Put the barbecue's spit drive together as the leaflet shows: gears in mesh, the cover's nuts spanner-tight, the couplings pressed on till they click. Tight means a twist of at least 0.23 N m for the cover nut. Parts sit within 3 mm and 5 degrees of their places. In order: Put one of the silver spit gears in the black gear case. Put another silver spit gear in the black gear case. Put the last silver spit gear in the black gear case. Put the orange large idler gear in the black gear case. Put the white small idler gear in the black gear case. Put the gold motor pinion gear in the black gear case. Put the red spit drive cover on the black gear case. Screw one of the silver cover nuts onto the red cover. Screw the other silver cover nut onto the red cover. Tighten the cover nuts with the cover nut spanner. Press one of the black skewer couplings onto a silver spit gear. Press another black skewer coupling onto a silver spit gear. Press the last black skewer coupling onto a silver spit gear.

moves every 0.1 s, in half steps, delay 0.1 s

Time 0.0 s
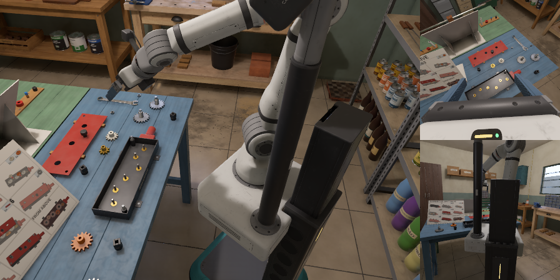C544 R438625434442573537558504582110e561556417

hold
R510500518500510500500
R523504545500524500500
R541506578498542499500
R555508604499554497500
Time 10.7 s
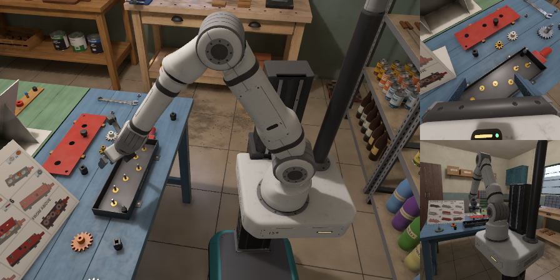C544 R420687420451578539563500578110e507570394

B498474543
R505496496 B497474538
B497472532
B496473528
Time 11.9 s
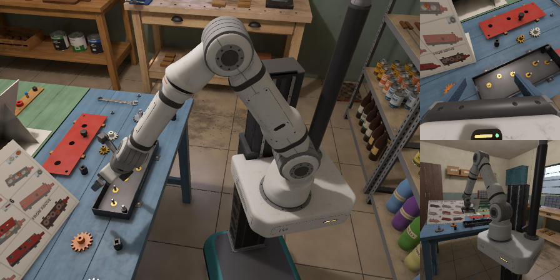C544 R418688406446579531550500587110e509570394

R501500503 B461476446
B456477438
R501500503 B452479430
B448481425
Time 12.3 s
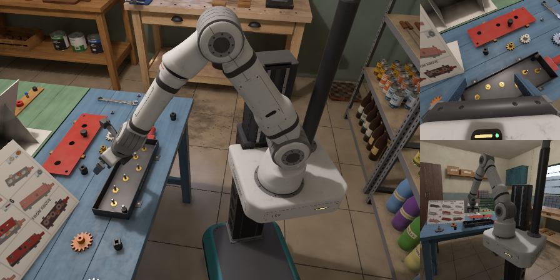C544 R416688426448578534555500584110e505570412

B445482421
B442484418
B440487415
R501500503 B440489414
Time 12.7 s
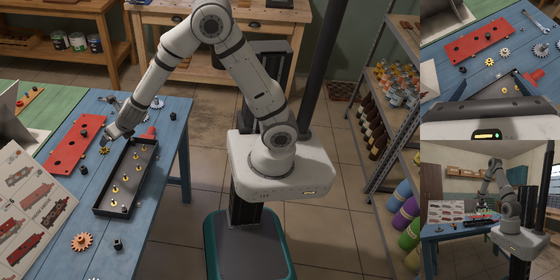C544 R414688460452578539562500578110e501570438

B440491413
B440493414
B442495413
B446497415
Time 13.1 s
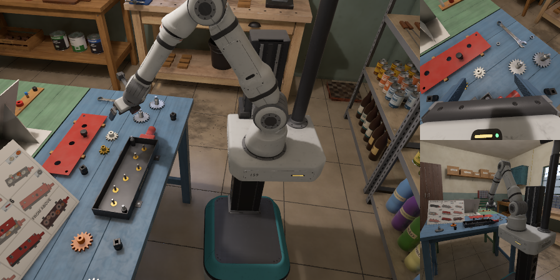C544 R416688497456578544570500571110e500570466

R501500498 B449499419
B453501426
B458502434
R499500497 B464503442
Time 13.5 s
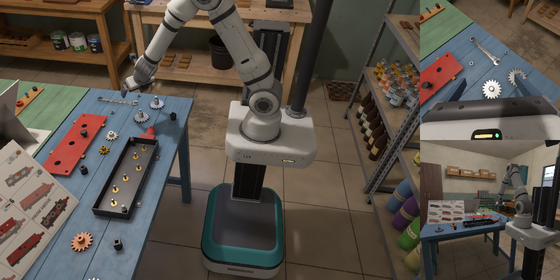C544 R421688533462579549579500562110e501570491

B469505453
B475506464
R499498497 B482507473
B489508484
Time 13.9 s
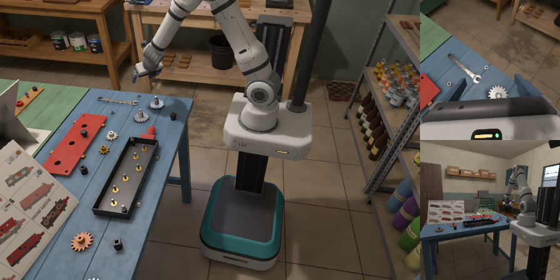C544 R428688558467579552584500554110e502570506

hold
R499500497
R498500496
hold
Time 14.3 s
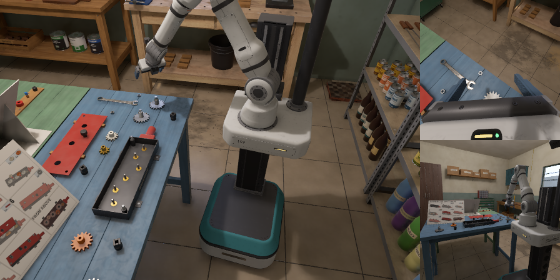C544 R429688561468578553585500552110e502570508

hold
hold
R501502498500500500460 B500500500
R509510486500498500460
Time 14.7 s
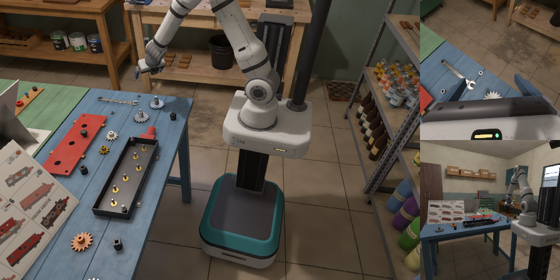C544 R429688561468578553585500552110e502570507

R517522473500498500460
R526536455500496500460
R533548445500496500460
R537554438500494500462
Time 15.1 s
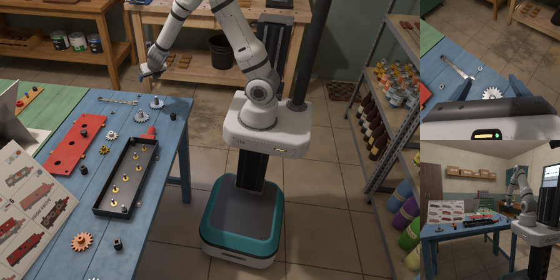C544 R433693555467578552584500554077e501570505

R534552443
R524548463
R512540481500498500500
R504526493
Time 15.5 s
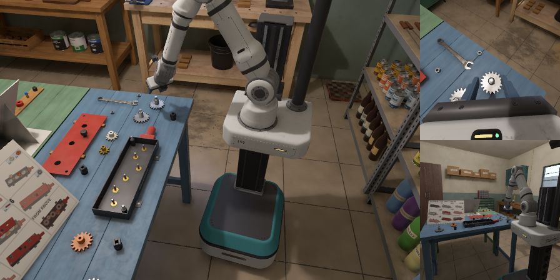C544 R438703545465578552583500556043e496573504

hold
R500500500
hold
hold
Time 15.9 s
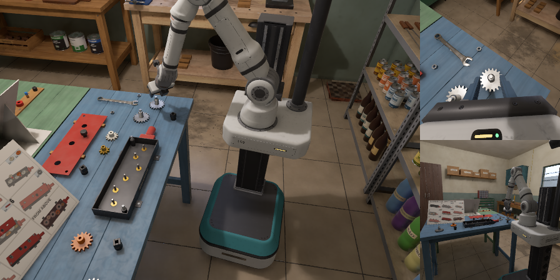C544 R439705545465578551583500556043e495574504

hold
R496518510
R491540518
R489552521
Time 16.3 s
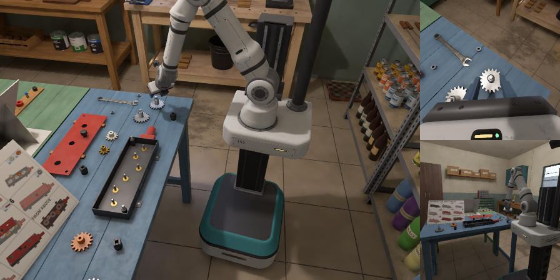C544 R438709547465578551583500556043e492577506

R489550517
R493544512
R495538508
R497522505
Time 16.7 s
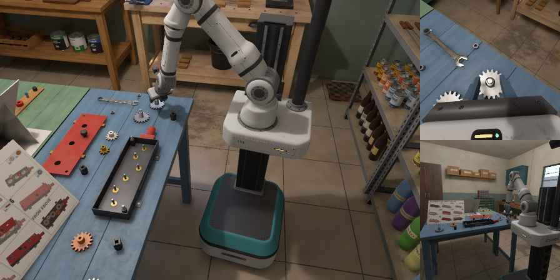C544 R436718550465578551583500556043e485584510

hold
hold
R500500500498500499466
hold
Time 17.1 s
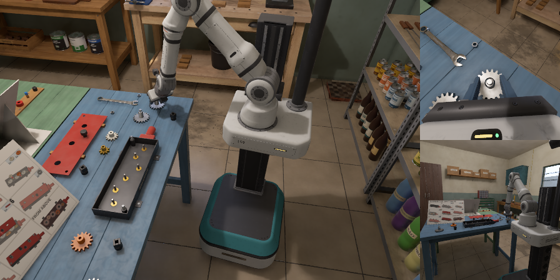C544 R436719550465579551583500556041e484585510

hold
hold
hold
hold
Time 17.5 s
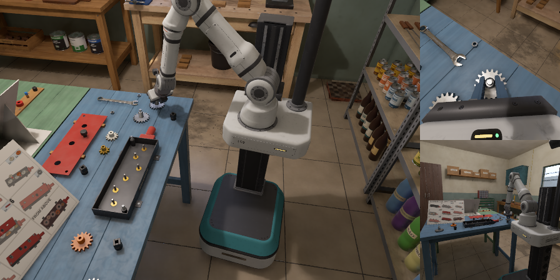C544 R436719550465579551583500556021e484585511

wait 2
R500474500
R500448500
R500420496
R500412486500498500500
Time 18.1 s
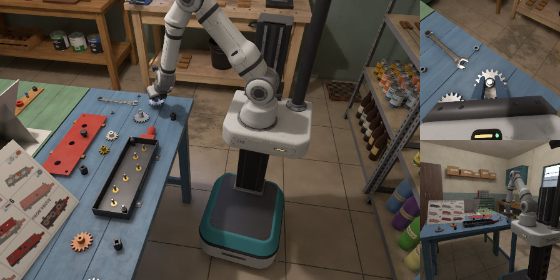C544 R436711550465579551583500556021e490578508

R493424455500490500500
R488448421500482500500
R484474395500476500500
R481488384500474500500
